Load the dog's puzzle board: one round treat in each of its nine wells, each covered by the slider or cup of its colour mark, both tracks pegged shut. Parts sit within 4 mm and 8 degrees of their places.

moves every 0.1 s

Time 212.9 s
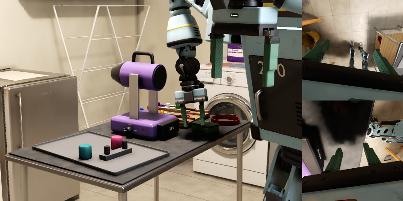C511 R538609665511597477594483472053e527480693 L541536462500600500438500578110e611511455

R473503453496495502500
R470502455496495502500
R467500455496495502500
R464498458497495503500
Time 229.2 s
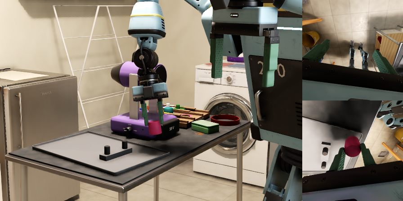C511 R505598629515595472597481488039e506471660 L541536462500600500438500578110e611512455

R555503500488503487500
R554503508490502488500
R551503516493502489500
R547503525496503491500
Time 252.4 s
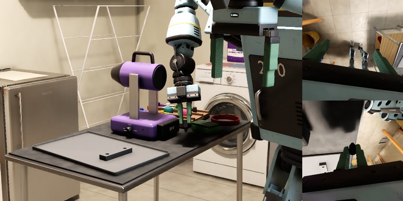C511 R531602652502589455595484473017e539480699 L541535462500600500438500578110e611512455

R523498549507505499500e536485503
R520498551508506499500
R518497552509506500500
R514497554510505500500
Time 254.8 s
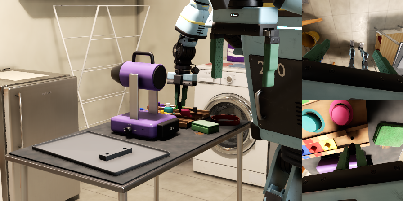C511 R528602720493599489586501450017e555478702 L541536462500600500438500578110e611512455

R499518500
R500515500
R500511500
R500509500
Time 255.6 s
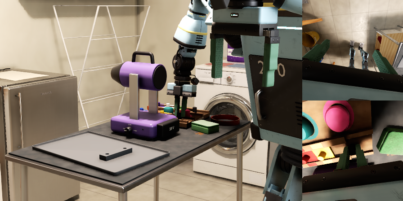C511 R528612720493599489586501450017e552486706 L541536462500600500438500578110e611512455

hold
hold
R500500499500500500510
hold
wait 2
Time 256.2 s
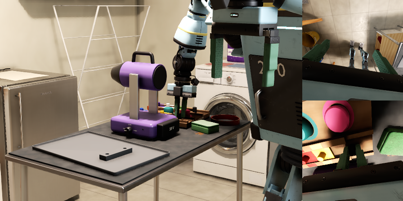C511 R528612720493599490586501449017e552486706 L541535462500600500438500578110e611512455

hold
hold
R500496501
R500488501
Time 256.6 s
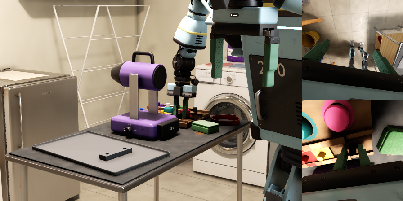C511 R528612720493599489586501450027e552486706 L541536462500600500438500578110e611512455

R500475501
R500460501501500499500
R500450502502500499540
R499448504502500499540e512462476
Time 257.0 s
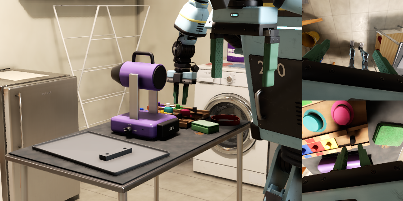C511 R528596720494599491586501450032e554473699 L541535462500600500438500578110e611512455

R498452505501500499540
R499459507501500499540
R499464508501500499540e499479480
R498464513501500499535e478479474
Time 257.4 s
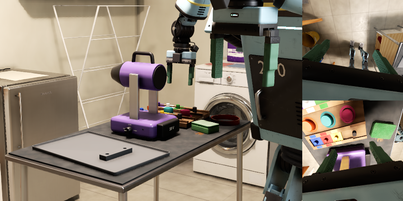C511 R528577723495600494586501450090e557461690 L541535462500600500438500578110e611512455

R496459520502500499500e463481470
R493463530502500499500e467492481
R490475540502500499500
R490488549502500499500
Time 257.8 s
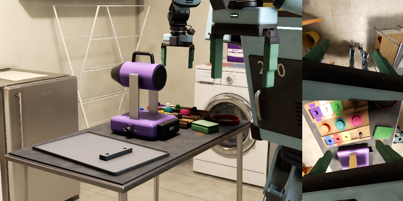C511 R524562735497600497587501450110e545457682 L541536462500600500438500578110e611512455

R490497551502500499500
R491500543502500498500
R493500531
R496500517
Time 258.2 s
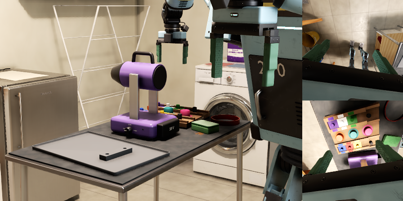C511 R520561753499600499587501450110e541467691 L541535462500600500438500578110e611512455

R499500507501500500500
hold
hold
hold
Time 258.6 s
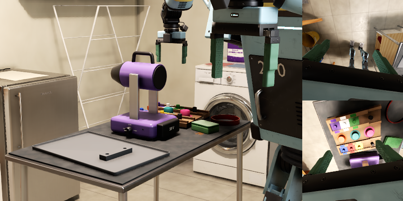C511 R520561755499600500587501450110e541468692 L541535462500600500438500578110e611512455

hold
hold
hold
hold
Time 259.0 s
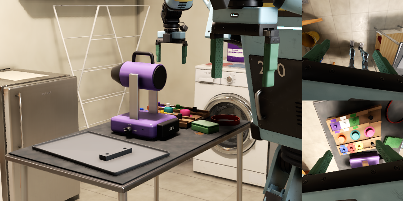C511 R520561755499600500587501450110e541468692 L541535462500600500438500578110e611512455

hold
hold
hold
hold
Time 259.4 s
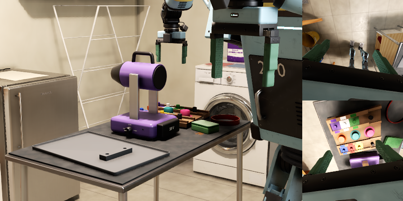C511 R520561755499600500587501450110e541468692 L541535462500600500438500578110e611512455

done
